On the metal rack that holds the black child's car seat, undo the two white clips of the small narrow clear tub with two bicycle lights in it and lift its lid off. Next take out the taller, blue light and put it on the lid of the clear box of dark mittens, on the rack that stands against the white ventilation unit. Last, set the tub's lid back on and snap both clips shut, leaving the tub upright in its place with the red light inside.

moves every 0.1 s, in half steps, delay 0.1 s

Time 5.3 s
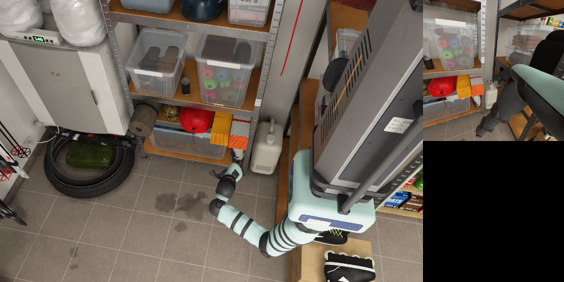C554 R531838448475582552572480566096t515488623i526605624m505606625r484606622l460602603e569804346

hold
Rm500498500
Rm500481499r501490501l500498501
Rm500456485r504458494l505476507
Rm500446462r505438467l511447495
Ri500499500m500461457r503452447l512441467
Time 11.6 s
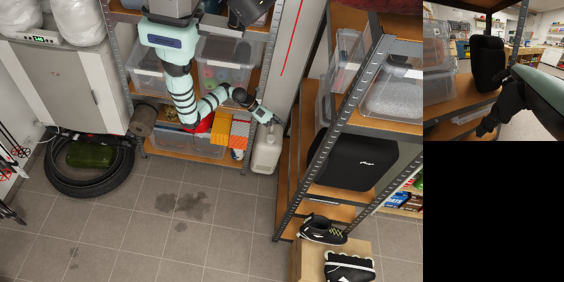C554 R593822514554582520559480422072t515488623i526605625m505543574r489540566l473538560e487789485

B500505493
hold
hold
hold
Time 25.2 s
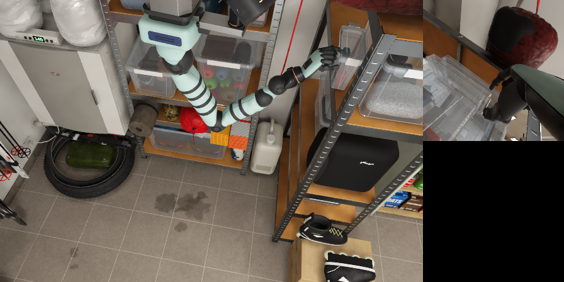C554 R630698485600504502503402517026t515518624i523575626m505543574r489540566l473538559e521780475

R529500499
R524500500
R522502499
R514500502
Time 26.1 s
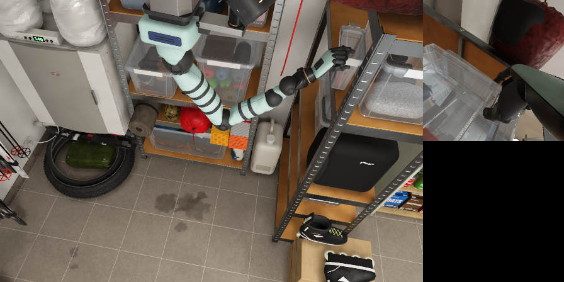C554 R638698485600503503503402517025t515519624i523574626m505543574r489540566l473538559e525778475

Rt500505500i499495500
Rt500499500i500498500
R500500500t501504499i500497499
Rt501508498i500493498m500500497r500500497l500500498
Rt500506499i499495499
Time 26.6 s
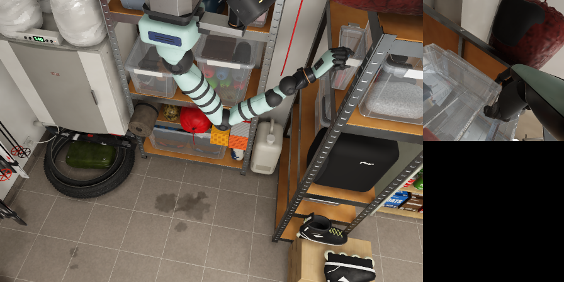C554 R638698485600503503503402517018t516524624i522568625m505544573r489540565l473538559e525778475

Ri500495499m500500497r500500497l500500497
Rt499506499i499493499m500500497r500500497
R500500500497500501500t499508498i499492498m500500497l500500498
R499498497488500503500t500509498i499491498m500500497r500500497l500500498
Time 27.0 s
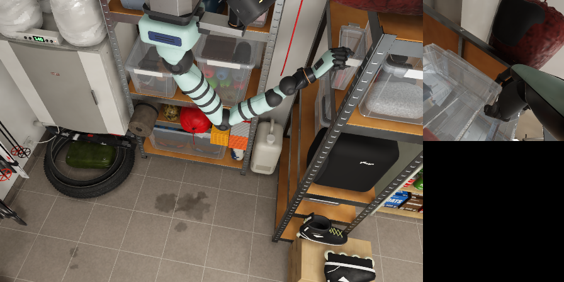C554 R638698485600503503503402517017t515524624i522568625m505544569r489540561l473538556e525778475

R500498496478500506500t500511498i499490497m500500497r500501497l500500498
R498496495473500506500t499512498i499488497m500500497l500501498
R498494495470500509500t498513497m500500497r500501498l500501498
R498492495467500510500t496513497r500501498l500501498
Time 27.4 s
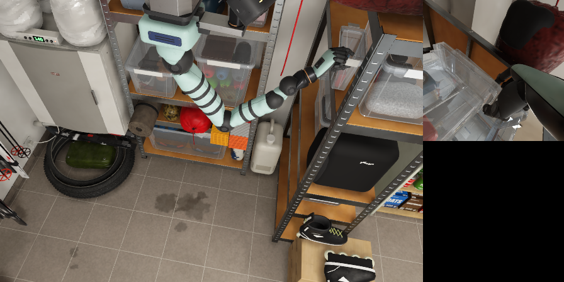C554 R637698484600508502507406532017t518523624i522568625m505544565r488541558l473538553e527776472

R500492496466498509500m500501498
R499492497464498508500t498514497i499487496r500501499l500501499
R500496496466500509500t501506499i499491498
R500498496479500508500t501498500i500498499
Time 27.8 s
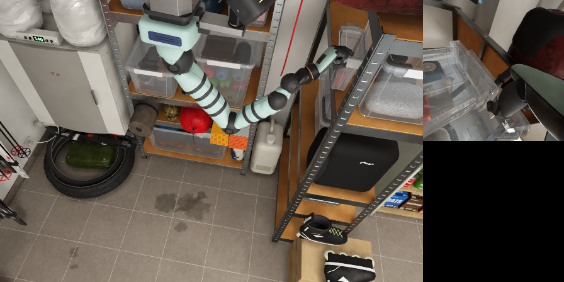C554 R637696483599513499512417555005t514534622i522564625m505545563r488542556l472539551e532772466

R499496497t500495501i500502500m500499501r500499501l500499501
R498496495t499495501
R499492493t499496500i500502500
R499490493t499497500
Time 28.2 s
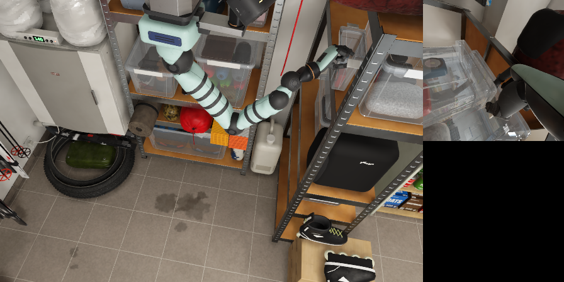C554 R637695482599516498514421560012t515529623i522567625m505544564r488541557l473539552e536769462

R499490493t500497500i500502500
Rm500500502r500500501l500500501
hold
Rt499499500m500500501
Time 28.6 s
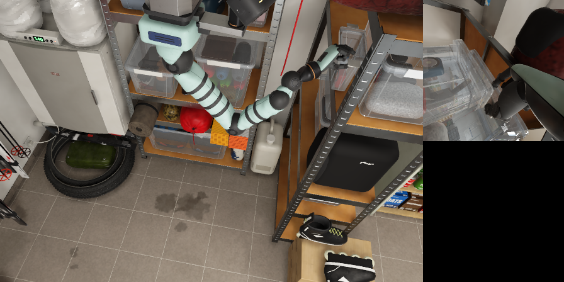C554 R637694481599516498514421560015t515526623i522568625m505544565r488541557l473539553e537768461

hold
Rt499498500i500502500
R498500499t499493501i500506501m500500503r500499503l500499502
R495502498t499495501i500503501m500500504r500499504l500499503
R476504500t500494500i500504500m500500505r500499505l500499504
R454504506t501493500i501506500m500500505r500500504l500500503
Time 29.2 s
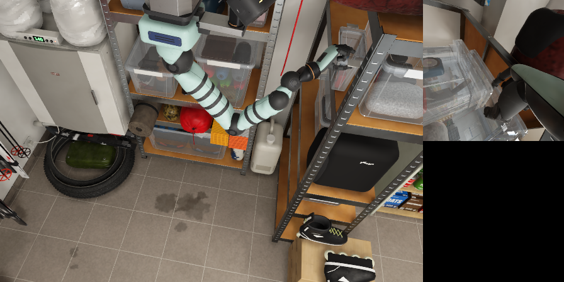C554 R636694481599516498514421560023t514520624i523573626m505543569r489540561l473538556e536768461

R441504511t501491500i501510500r500500503l500500503
R441502511t501492500m500500502r500500502
R462502507m500500501
Rt500498500m500500501r500500501
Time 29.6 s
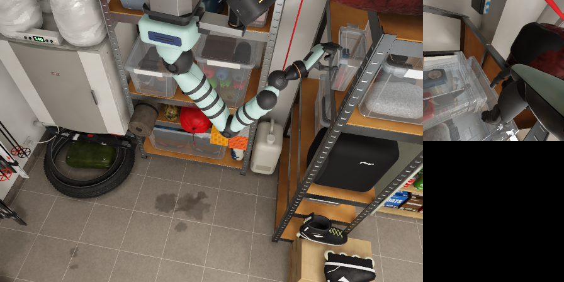C554 R623694483599516498514421560038t515511624i524582626m505543573r489540565l473537559e531772461

Ri500501500
hold
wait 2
R487500499510496502500t500497500i500503500
R478500499523492508500t500493500i501507500
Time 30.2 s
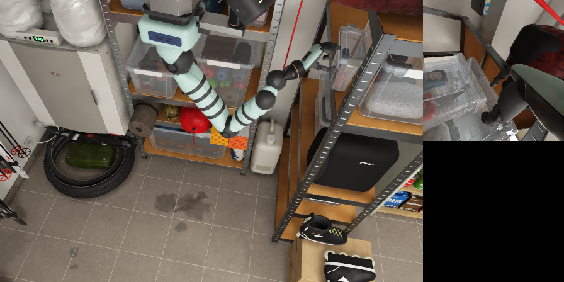C554 R623694483599517499514421559040t515509624i524584626m505543574r489540566l473538559e529773461

R483500499534490513500t500490500i501510500
R496498500541488516500t500489500i501510500
R501500498546486516500t500489500i501510500
R501500498546484516500t500490499i501510499
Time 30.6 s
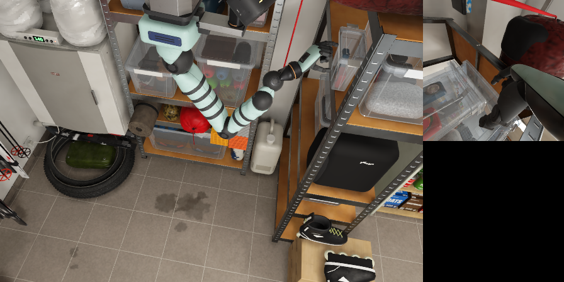C554 R620695483597524510518411541055t515499624i525594626m505543574r489540566l473538559e529774461

R501502498544484515500t500493499
R503500499544486515500
R503502499545486517500
R501502498545486517500
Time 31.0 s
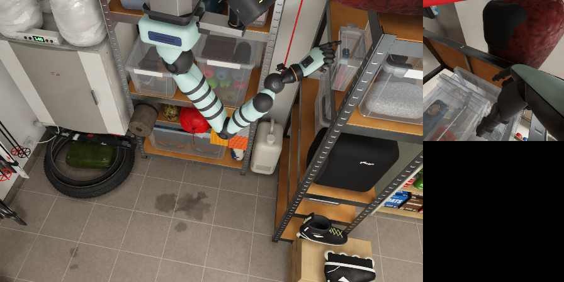C554 R620695484591528531526404511071t515488623i526604625m505543574r489540566l473538559e528774460

R501504498546486516500
R503504499544486515500
R503504499544486515500
R501504498546486516500
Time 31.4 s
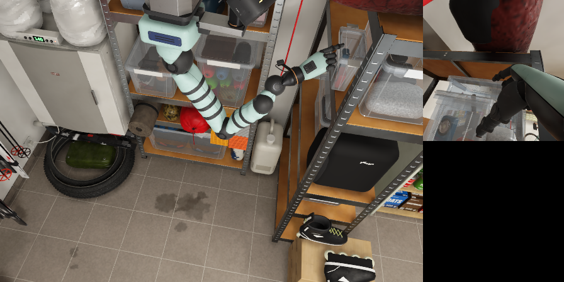C554 R620696484583525550538409482071t515488623i526604625m505543574r489540566l473538559e526775461

R500504500546486516500
R503504499544486515500
R503506499543486517500
R502506501545486517500
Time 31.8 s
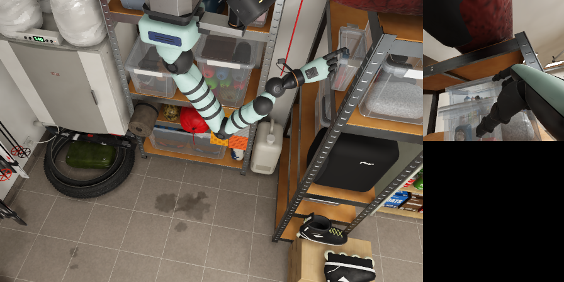C554 R620696484574515565551425458071t515488623i526604625m505543574r489540566l473538559e525776462

R502504501546486516500
R502504501544484515500
R502506501544484515500
R504506502543486517500
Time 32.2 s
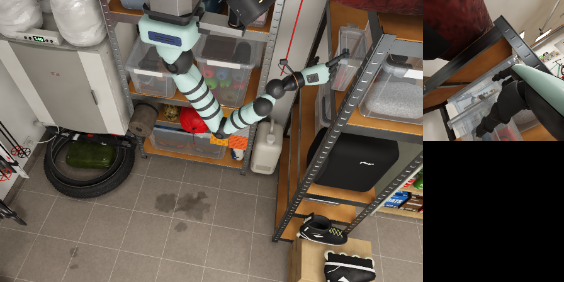C554 R620697485565499576565450443071t515488623i526604625m505543574r489540566l473538559e523777463

R507506503539488515500
R513504499534490513500
R526504496521494507500
R540500493510498502500
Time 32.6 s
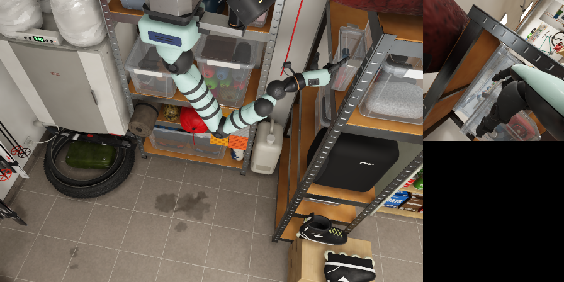C554 R622697485558481579576477439071t515488623i526604625m505543574r489540566l473538559e523778464

R544500493
R544500493
R543500491
R543500492499500502500
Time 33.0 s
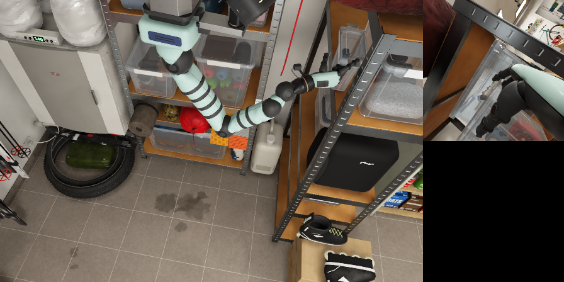C554 R631697484558480579576479439071t515488623i526604625m505543574r489540566l473538559e527775464

R533504495505500504500
R523506497509500508500
R512512499516500514500
R504516500521502518500
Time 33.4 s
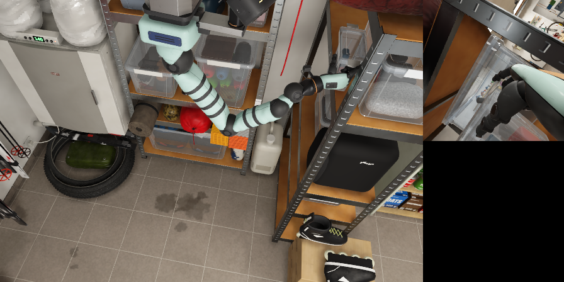C554 R638698483558479578577484438071t515488623i526604625m505543574r489540566l473538559e531773464

R499514502516502514500
hold
hold
R497500501498502499500t500501500i499496501
